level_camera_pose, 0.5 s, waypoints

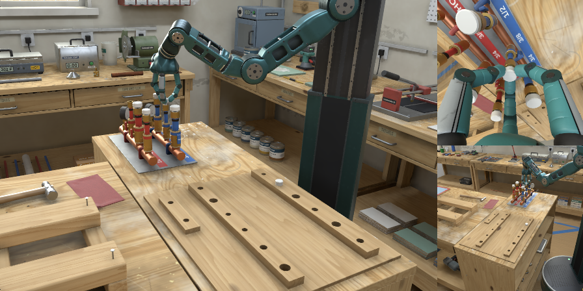R -173 395 1420, 0 100 2, 80 1 -59, 15, tips 0 -17 150, 14 8 151, -13 7 151. Base. Camera 594, 1 37 93, 100 -3 0
R457599605500600502580501441015t500500500i500500500m500500500 B500500500

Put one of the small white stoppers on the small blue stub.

R457606605500600500581500441028t500530480i462481467m538480466
